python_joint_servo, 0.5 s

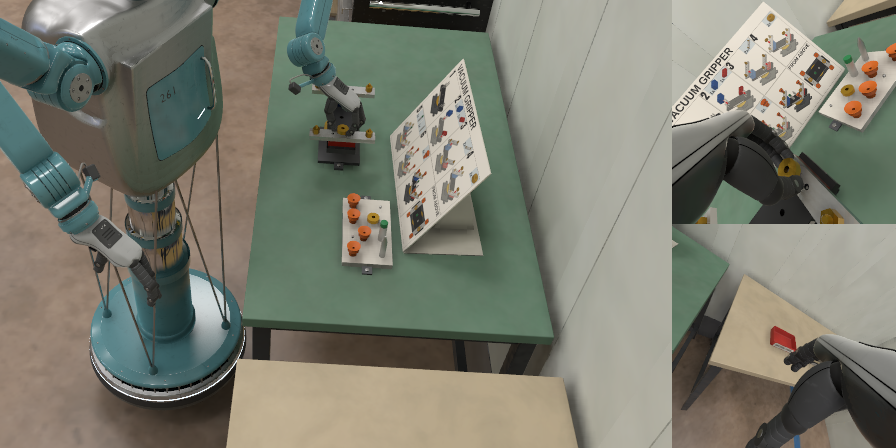R joints 10 143 -42 129 -30 5 156, 339 -455 1153, 0 0 -100, 100 0 0, 96, tips 15 -12 123, 21 106 124, 4 106 125. L joints 92 71 -123 136 -158 69 -81, 374 301 982, 1 1 -100, -97 -22 -1, 22, tips 16 -29 124, 21 -65 125, 4 -66 125. Torso joints 414. Base. Camera 973 -1061 2198, -27 63 -72, 88 47 8
right.servo_j([0.167, 2.492, -0.732, 2.250, -0.517, 0.088, 2.721])
right.gripper.move(0.096)
right.move_thumb(0.015, -0.012, 0.123)
right.move_index(0.021, 0.106, 0.124)
right.move_middle(0.004, 0.106, 0.125)
left.servo_j([1.597, 1.242, -2.145, 2.381, -2.752, 1.208, -1.410])
left.gripper.move(0.022)
left.move_thumb(0.016, -0.029, 0.124)
left.move_index(0.021, -0.065, 0.125)
left.move_middle(0.004, -0.066, 0.125)
torso.move(0.414)
base.move(0.000, 0.000, 0.000)

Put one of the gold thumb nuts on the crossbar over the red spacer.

right.servo_j([0.168, 2.493, -0.733, 2.250, -0.517, 0.089, 2.721])
left.servo_j([1.709, 1.446, -2.212, 2.236, -2.392, 0.553, -2.431])
left.gripper.move(0.007)
left.move_thumb(0.017, -0.043, 0.120)
left.move_index(0.021, -0.053, 0.121)
left.move_middle(0.005, -0.060, 0.123)
